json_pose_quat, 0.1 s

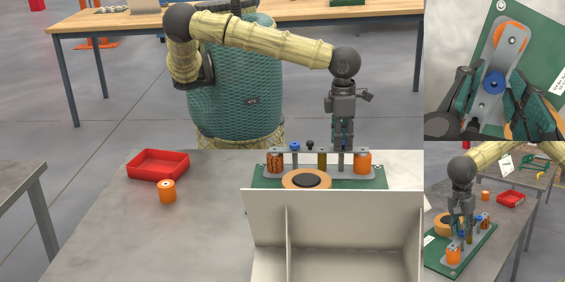R 776 106 105, 0 -1 -100, 96 -28 0, 38. Camera 1928 -448 754, -89 14 -44, 20 97 -10
{"arm": {"position": [0.776, 0.106, 0.105], "rotation": [0.002, 0.801, 0.598, -0.003], "gripper": 0.038}}

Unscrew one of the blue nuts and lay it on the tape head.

{"arm": {"position": [0.776, 0.106, 0.106], "rotation": [0.004, 0.924, 0.383, -0.001]}}
